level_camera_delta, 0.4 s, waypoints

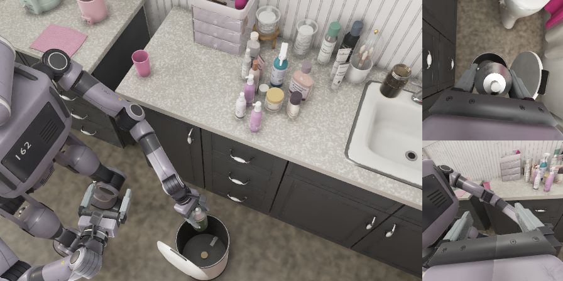R -298 1010 398, 11 22 97, 99 4 -12, 94. L -63 1420 463, 42 87 -26, -52 0 -85, 65. Camera 2074, -1 87 49, 100 1 0

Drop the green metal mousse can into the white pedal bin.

R500603501 L500602500500500500490
